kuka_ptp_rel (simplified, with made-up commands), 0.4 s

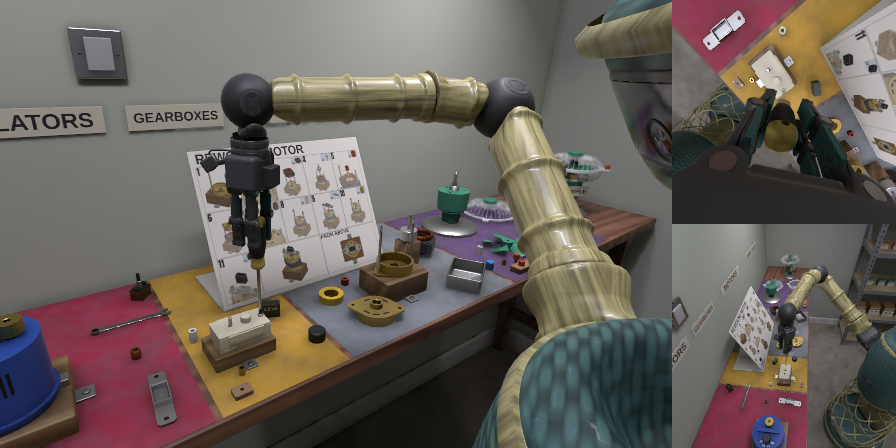R joints 147 49 53 109 -55 -87 36, 636 -253 238, 2 1 -100, 21 -98 -1, 31. Torso joints 555. Camera 175 270 518, 45 -82 -35, -87 -49 2

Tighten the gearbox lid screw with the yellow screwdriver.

PTP_REL {A1 6.01, A2 -3.40, A3 -8.54, A4 0.23, A5 3.09, A6 3.91, A7 43.80}
GRIP(22.4)
